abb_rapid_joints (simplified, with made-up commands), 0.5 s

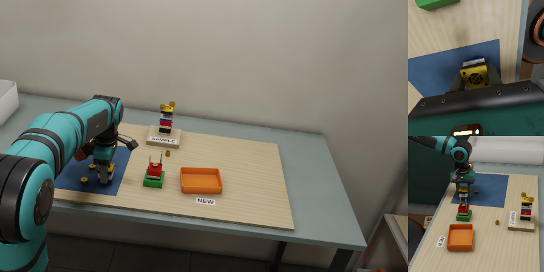R joints -11 -7 117 0 70 -92, 558 99 864, 0 0 -100, -97 -24 0, 42. Camera -322 -348 1652, 83 15 -53, 26 -96 13
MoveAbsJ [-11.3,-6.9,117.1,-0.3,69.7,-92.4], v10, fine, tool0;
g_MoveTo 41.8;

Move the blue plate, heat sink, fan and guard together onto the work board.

MoveAbsJ [-11.3,-6.4,118.5,-0.2,67.7,-92.5], v40, fine, tool0;
g_MoveTo 31.7;
